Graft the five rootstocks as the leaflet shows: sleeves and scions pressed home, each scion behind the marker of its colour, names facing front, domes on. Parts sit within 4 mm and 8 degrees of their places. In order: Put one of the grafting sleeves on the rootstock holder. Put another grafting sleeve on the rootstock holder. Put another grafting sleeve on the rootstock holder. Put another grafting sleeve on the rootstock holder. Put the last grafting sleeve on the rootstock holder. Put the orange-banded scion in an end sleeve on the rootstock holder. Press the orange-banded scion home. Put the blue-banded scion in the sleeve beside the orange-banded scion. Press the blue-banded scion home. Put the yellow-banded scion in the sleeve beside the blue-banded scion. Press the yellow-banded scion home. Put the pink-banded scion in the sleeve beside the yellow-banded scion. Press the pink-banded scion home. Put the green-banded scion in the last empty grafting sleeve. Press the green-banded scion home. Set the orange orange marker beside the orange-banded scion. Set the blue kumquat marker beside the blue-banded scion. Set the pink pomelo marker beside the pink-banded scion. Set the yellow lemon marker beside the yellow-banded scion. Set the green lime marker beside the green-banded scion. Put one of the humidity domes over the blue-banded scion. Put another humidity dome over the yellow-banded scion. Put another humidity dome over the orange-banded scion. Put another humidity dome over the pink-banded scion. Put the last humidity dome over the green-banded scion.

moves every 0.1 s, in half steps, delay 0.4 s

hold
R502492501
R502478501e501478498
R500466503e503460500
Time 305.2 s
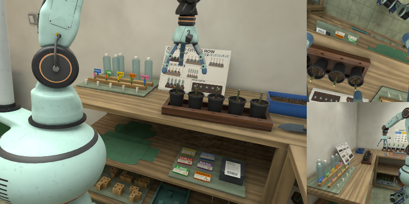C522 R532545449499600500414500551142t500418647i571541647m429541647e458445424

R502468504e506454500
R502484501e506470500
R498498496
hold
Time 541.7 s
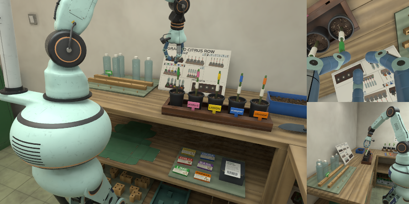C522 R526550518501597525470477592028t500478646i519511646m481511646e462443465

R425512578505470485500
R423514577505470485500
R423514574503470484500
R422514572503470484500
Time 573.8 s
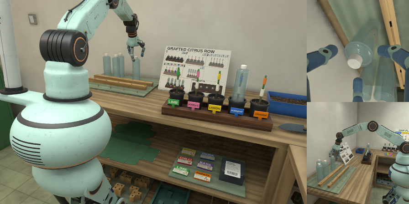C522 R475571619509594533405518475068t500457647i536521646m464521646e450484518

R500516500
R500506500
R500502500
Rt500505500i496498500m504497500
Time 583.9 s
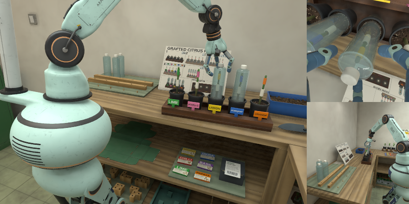C522 R580555496531594511424517563073t500455646i539522646m461522646e486457464

R425462559500484503500
R421472564500482503500
R418482567502480504500
R420492568502478504500
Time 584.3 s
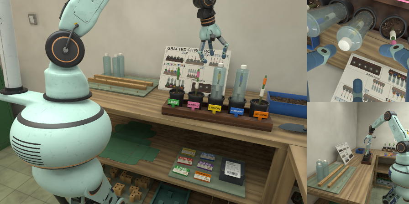C522 R570541502529595514419516557076t500454646i540523646m460523646e475449463

R421496570502478504500
R421498570503478503500
R420502568503478503500
R421504570503476503500
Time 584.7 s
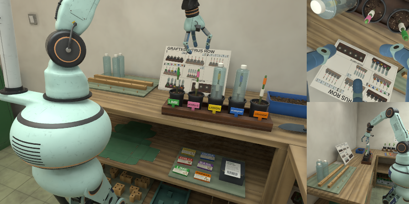C522 R552535516526595518412515545077t500454646i540523646m460523646e465444465

R421506570503474503500
R423506568503476503500
R423508568504476501500
R421508570506474502500
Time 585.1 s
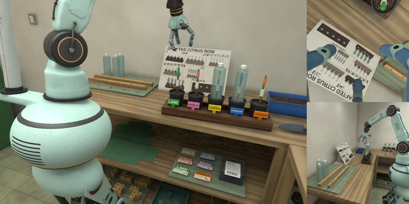C522 R534535531521595523406513530077t500454646i540523646m460523646e458443467

R420508571506474502500
R423508568507474501500
R421508570507474501500
R420506568507474501500
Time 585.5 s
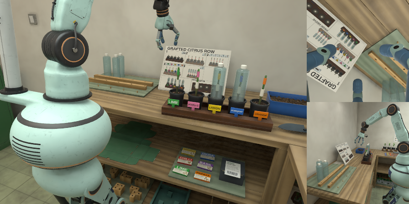C522 R517537546515594529401512512077t500454646i540523646m460523646e454442470

R421506567508474499500
R420506568508474499500
R421508570508474499500
R421508570508474499500
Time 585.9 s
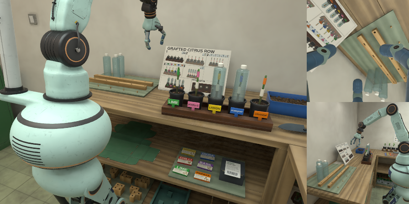C522 R499538561509593535401512493077t500454646i540523646m460523646e451443474

R423508568508476499500
R423508568510476498500
R419510570511476499500
R420512571511476499500
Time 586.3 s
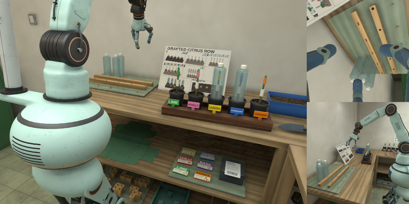C522 R481540576502591541404514474077t500454646i540523646m460523646e448446480

R421516570510478498500
R426518568510480498500
R426520568510480498500
R426524568510482498500
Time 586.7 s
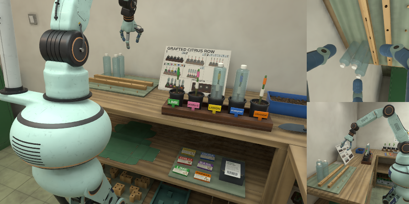C522 R464542591495588547411517458077t500454646i540523646m460523646e445450488

R426530571510482498500
R429534570510484498500
R433536569510486498500
R437540564508488499500
